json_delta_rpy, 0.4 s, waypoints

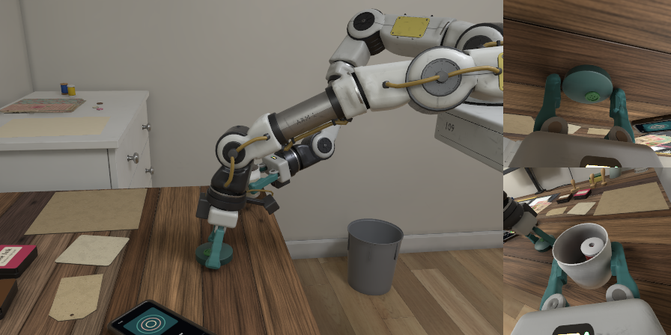R 559 -192 70, 89 36 -27, 38 -93 0, 61. L 637 -6 15, 21 -1 -98, 8 100 0, 72. Camera 658 674 409, -12 -94 -33, -99 12 1

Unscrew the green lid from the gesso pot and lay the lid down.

{"right": {"position": {"x": 0.2, "y": 0.3, "z": 0.0}, "grip": 0.72}, "left": {"position": {"x": 4.1, "y": 4.4, "z": 22.4}, "rotation": {"roll": -0.5, "pitch": -0.4, "yaw": -6.5}}}
